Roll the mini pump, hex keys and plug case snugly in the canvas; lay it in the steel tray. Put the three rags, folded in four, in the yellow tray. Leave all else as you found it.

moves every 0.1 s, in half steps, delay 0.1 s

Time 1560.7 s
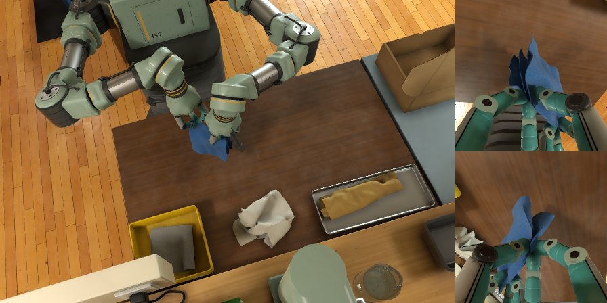C565 R457742385517598490553500585002t500491646i506507646m493507646e379694376 L475742374483598511447500415003t500510646i506492646m494493646e531700419

hold
hold
hold
R480494476494490501500 L484492485494486501500
R460490449489478502500 L469490468489472504500
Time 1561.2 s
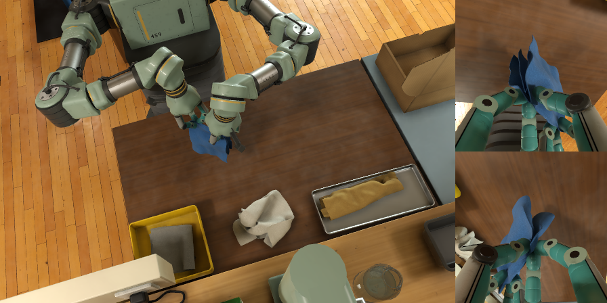C565 R457742385517598490553500585002t500491646i506507646m493507646e379694376 L475742374483598511447500415003t500510646i506492646m494493646e531700419

R444486426485468506500 L453486452485460506500
R435486416483464505500e442536496 L448486447483456505500
R433486414481462507500e441538498 L446484444481454505500
R435486414481462507500e443542499 L446484444481454507500
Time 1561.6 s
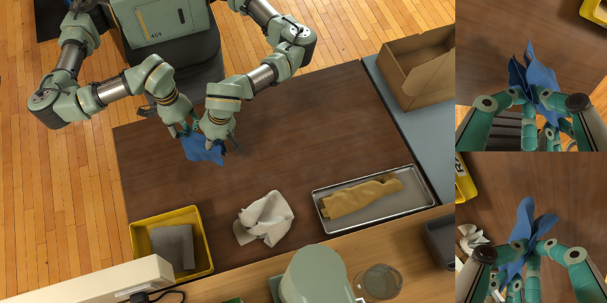C565 R450740375517598486541506591002t500491646i506507646m493507646e372697376 L469740368479598502462494408003t500510646i506492646m494493646e528700417

R435486414481462507500 L446484444481454507500
R437486414481462507500 L446486444481454507500
R442490413479466505500 L449490439479458505500
R446494410477470502500 L452494435477462502500
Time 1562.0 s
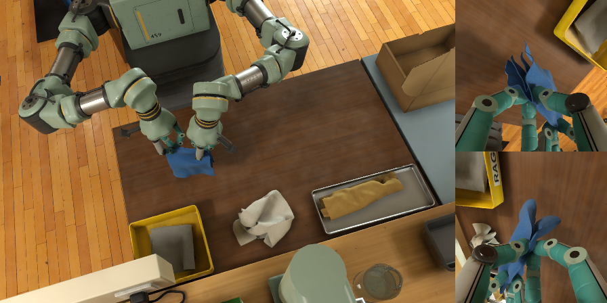C565 R441738362517596480521516596002t500491646i506507646m493507646e364703376 L461738359478597487486484402003t500510646i506492646m494493646e522700414

R450496409476474500500 L457496432476464500500
R455498407476476500500 L459498430476464500500
R455498407476476500500 L459498430476466498500
R457498408476476500500 L457498430476466498500
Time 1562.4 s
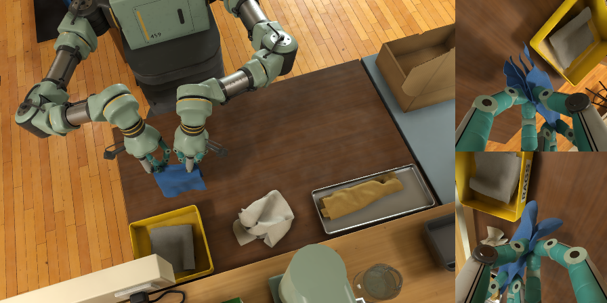C565 R433738347521594472506527596003t500491646i506508646m493508646e357710376 L454738348481594472505473404003t500510646i506492646m494493646e515699411

R457498406474476498500e487568506 L457498428474466498500
R459498406474478498500 L459498428474466498500
R468500413476484498500 L471500432474472498500
R481502422476490496500 L484502437476478496500
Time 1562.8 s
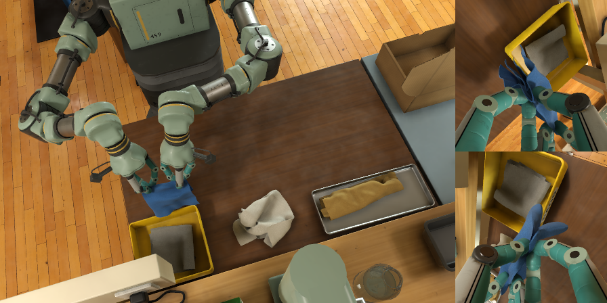C565 R426738332525590464494539592002t500491646i506508646m493508646e354718377 L447738336488590458522461411003t500510646i506492646m494493646e505699408

R492504430476494496500 L496504440478482496500
R499504433476496496500 L502504441479486494500
R501502435476496496500 L502506441479486494500
R500502437479496494500 L503504446479488494500
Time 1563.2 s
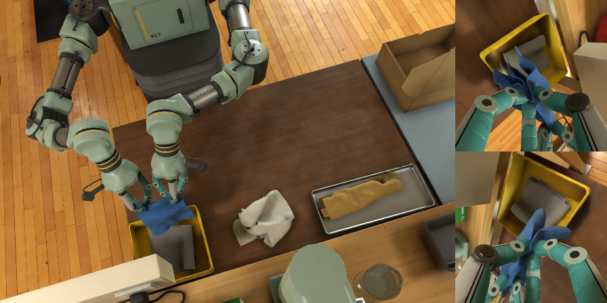C565 R424739320529584455490550586003t500492646i506508646m493508646e355725378 L444738325495585447531451419003t500510646i506492646m494493646e497701406

R499500455 L503504460485490495500
R500500474
R502496490494500499500
hold
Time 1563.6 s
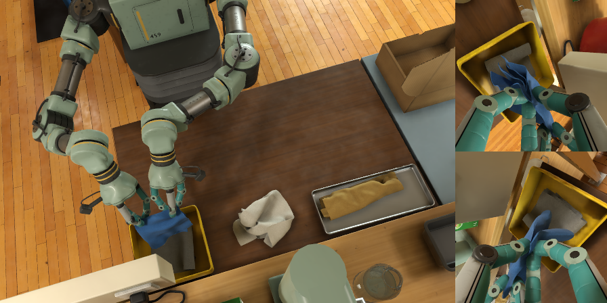C565 R424740312532580449489557582002t500492646i506508646m493508646e357729378 L444739318500580439534443425003t500510646i506492646m494493646e492702405

L508498503498500500500
hold
hold
hold
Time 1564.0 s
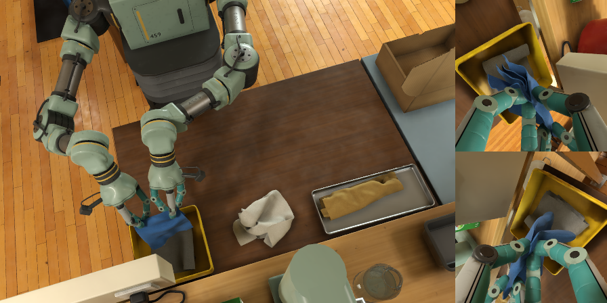C565 R424740311532579448489558581002t500492646i506508646m493508646e357729378 L444739317500579439534442426003t500510646i506492646m494493646e492703405

hold
hold
hold
hold
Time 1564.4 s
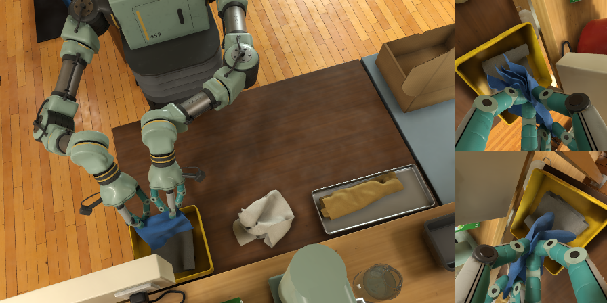C565 R424740311532579448489558581002t500492646i506508646m493508646e357729378 L444739317500579438534442426003t500510646i506492646m494493646e492703405

hold
hold
hold
R502500486492502497500 L508502489494498497500
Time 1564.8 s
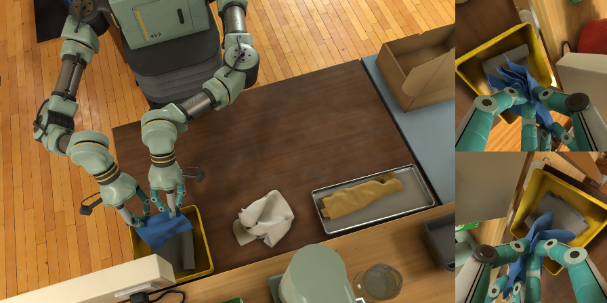C565 R424740311532579448489558581002t500492646i506508646m493508646e357729378 L444739317500579438534442426003t500510646i506492646m494493646e492703405

R505504470487504496500 L509506471487496496500
R506510454479506492500 L509512457479496492500
R507512448477506492500 L511514449477496492500
R507512446475506492500e517542507 L511516447475496492500
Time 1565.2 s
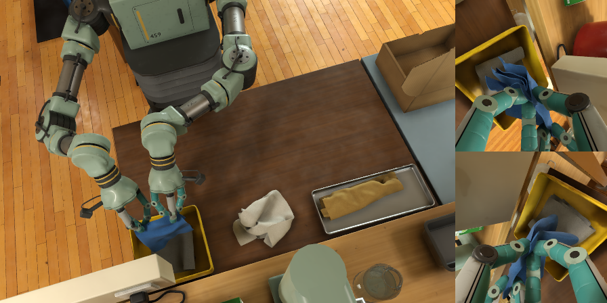C565 R424741307532576443491562578002t500492646i506508646m493508646e358732378 L444740313502575434534438430003t500510646i506492646m494493646e490704404

R509512447475506492500e521540506 L513516447475494492500
R508516453477506492500 L512520453477494492500
R509522459479506494500 L515524462481496493500
R510526465483506495500 L515530468485496493500
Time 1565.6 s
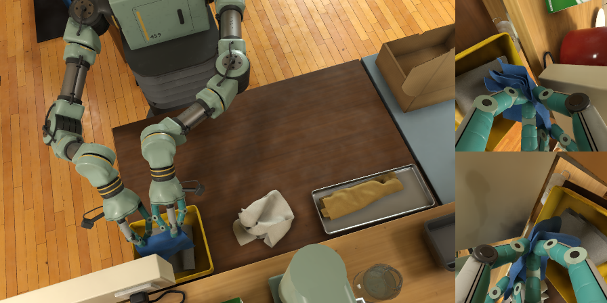C565 R425743298534567434495571570002t500492646i506508646m493508646e360737379 L445743304506566426533428439003t500510646i506492646m494493646e485708404

R512528467485504495500 L515532470485496495500
R513530470485504495500 L517532470485496495500
R513530470485504495500 L517534470485496495500
R513530470485504495500 L515534472487496496500
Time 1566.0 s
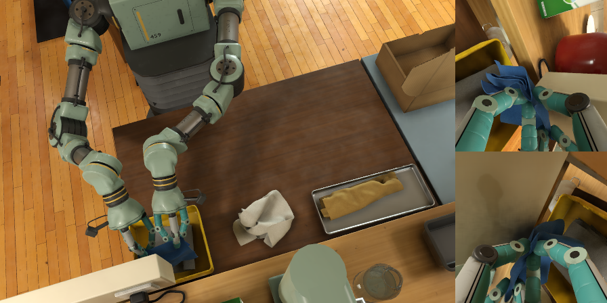C565 R426748292534561428498577564002t500492646i505508646m493508646e362742380 L446747299509560420533423446003t500510646i506492646m494493646e482712404

R513528472485504495500 L514532474487496496500
R510518479 L513522482
L510512491494498497500
R504500499
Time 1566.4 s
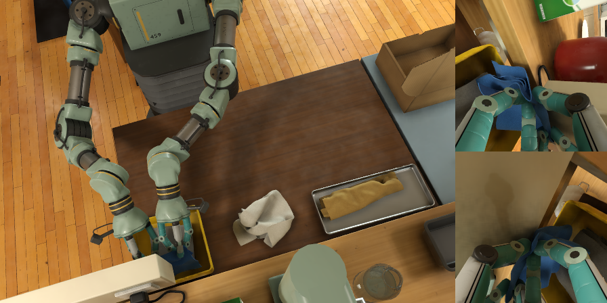C565 R428753287534554423500582558002t500492646i506508646m493508646e364746381 L448752293511554417532419451004t500510646i506492646m494492646e478717404

hold
Rt500515491
Rt500514492
Rt500513493
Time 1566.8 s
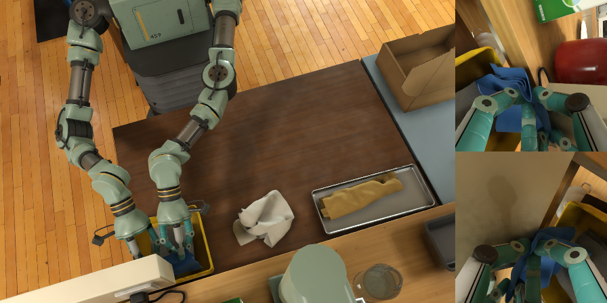C565 R428753287534553422501582557002t500492646i505508646m493508646e364746381 L448753293512553416531418452004t500510646i506492646m494492646e477717404

hold
hold
Rt500512493
L503496507
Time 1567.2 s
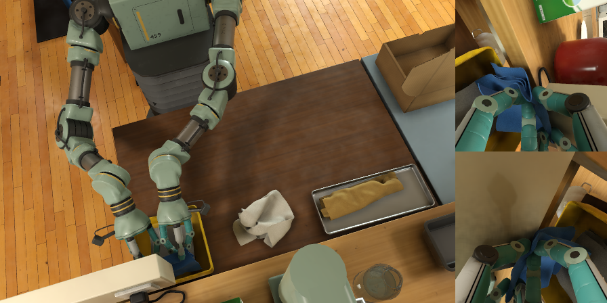C565 R428753287534553422501582557003t500492646i505508646m493508646e364746381 L449753293512553416531418452004t500510646i506492646m494492646e477717404

hold
hold
R503502496500496500500 L502502502498492500500
R504508490500490500500 L502508500498486500500
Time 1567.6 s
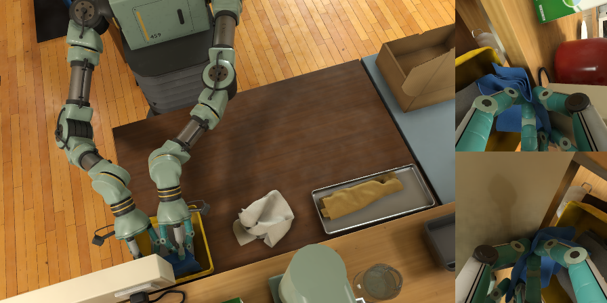C565 R428753287534553422501582557003t500492646i506508646m493508646e364746382 L449753293512553416531418452004t500510646i506492646m494492646e477717404

R505514485500484500500t500515491 L500514498498482500500
R503518480500484500500t500520488 L500516500500480500500
R503520484502488500500t500519488 L501518504502484500500
R503520492504492501500 L500516510504490501500
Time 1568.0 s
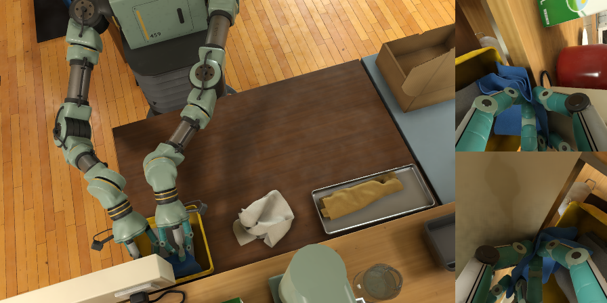C565 R428755286540553425497582557004t500496644i506512646m494512646e363745381 L448755292519553417535418455004t500510646i506492646m494492646e468719405

R502520500506496503500 L501514516
R503518507506498503500 L501514518506498501500
R500516514508500503500 L500512522508502503500
R496514522510502504500t500516488 L497512528510504504500
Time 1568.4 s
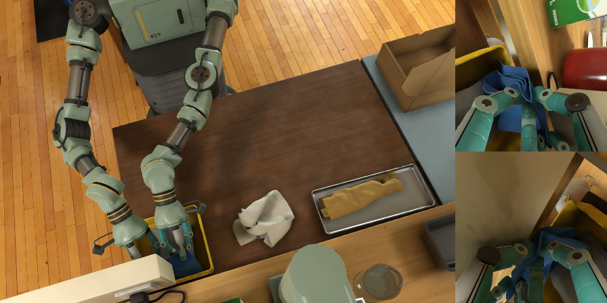C565 R429758285542555428494581559004t500497643i506513646m493513647e363745381 L448758293521555419537419454004t500510646i506492646m494492646e465720405

R493512527512502504500 L497510532511504506500
R493510529511502506500 L496510534512504504500
R493510527511502506500 L497508530512506504500
R494510525509502506500 L497508528512506504500
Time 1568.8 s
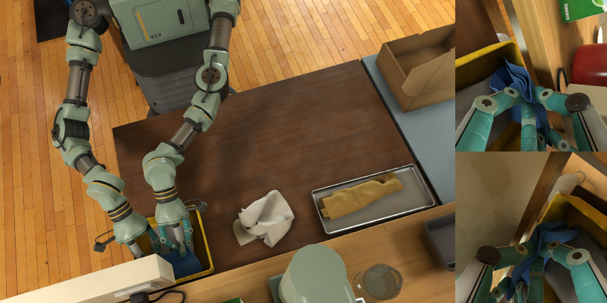C565 R428760289540560431493577563004t500497643i506513646m493513647e361746382 L447760296517560422537423449004t500510646i506492646m494492646e471720404

R496510526510502504500 L500508526512506504500
R494510525510502504500 L500510526510506504500
R494510525510502504500 L500510524510506504500
R494508523510502504500 L500508524510506504500
